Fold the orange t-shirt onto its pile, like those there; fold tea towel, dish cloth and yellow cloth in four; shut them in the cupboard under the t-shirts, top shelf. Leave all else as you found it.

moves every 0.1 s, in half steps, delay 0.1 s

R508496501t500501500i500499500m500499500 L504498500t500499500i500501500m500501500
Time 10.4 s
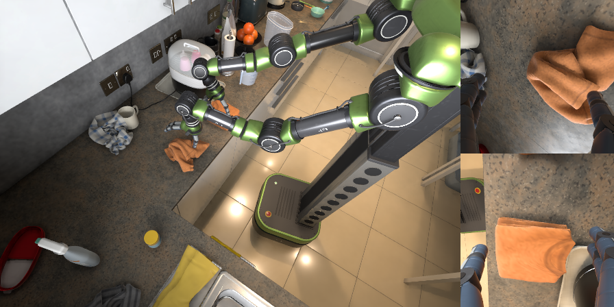C557 R498718454500600500405500531126t500425646i512574647m488574647e564634461 L462718408455588515584548473126t500575645i512426647m488426647e556666378

R506498505502504502500t500509500i500491500m500491500e502502504 L504496500502496502500t500491500i500509500m500509500
R503502510502508504500t500512500i500488500m500488500 L504496498504492504500t500488500i500512500m500512500
R498510522503516508500t500511500i500489500m500489500 L506494497505484507500t500489500i500511500m500511500
R492512533504526515500t500510499i500490499m500490499 L509494493507474509500t500489500i500511500m500511500
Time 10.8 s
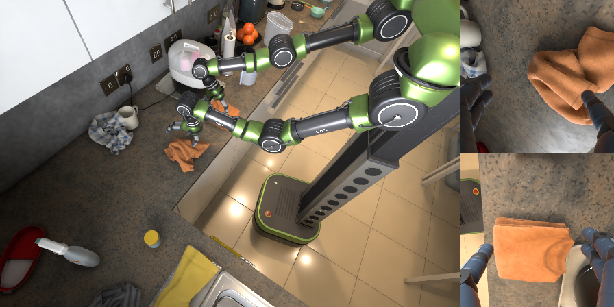C557 R498719455499600501406499534111t500435646i512563647m488563647e565635461 L462717408453587515584549476112t500565646i512436647m488436647e556666377

R492516539506532517500t500511500i500489500m500489500 L511490493511468509500t500489500i500511500m500511500
R495514542508534517500t500511500i500489500m500489500 L513490491513466509500t500489500i500511500m500511500
R495512542506536517500t500512500i500488500m500488500 L515488492513466509500t500489500i500511500m500511500
R499510542506536517500t500511500i500489500m500489500 L519490490513466509500t500489500i500511500m500511500
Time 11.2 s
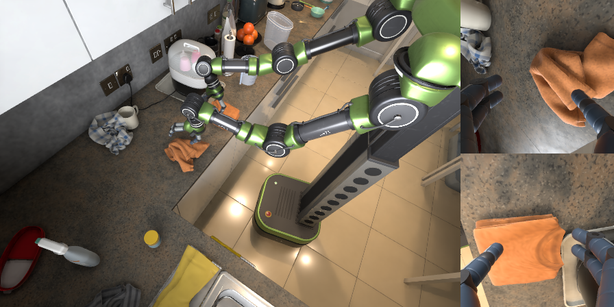C557 R495721462490599506415488551086t500448646i512551647m488551647e570646464 L464716406446583510583555495086t500552646i512449647m488449647e561670375

R501508542504536517500t500511500i500489500m500489500 L521488490515466508500t500489500i500511500m500511500
R506506541504536517500t500512500i500488500m500488500 L523488488515464508500t500489500i500511500m500511500
R510502539502536516500t500503500i500497500m500497500 L525486489515464506500t500499500i500501500m500501500
R516500538500536516500t500514497i500489498m500489498 L527486489515466506500t500490498i500508499m500508499
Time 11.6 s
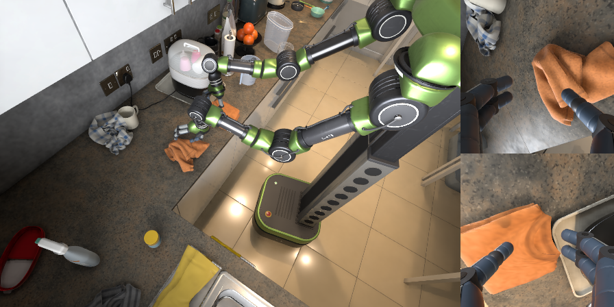C557 R495723469482598512430479568058t500462646i512537647m488537647e578656468 L467714404440580505579558518060t500539646i512462647m488462647e567675373

R520498536500536516500t500503500i500498500m500498500 L531486489518466504500t500495500i500504500m500504500
R524496537498538514500t500514497i500489498m500489498 L533486490518466502500t500491498i500508499m500508499
R527492533498538514500t500498501i500501501m500501501 L535484490518466502500t500481495i500516497m500516497
R531490534496538514500 L538484488518468502500t500501500i500501500m500501500
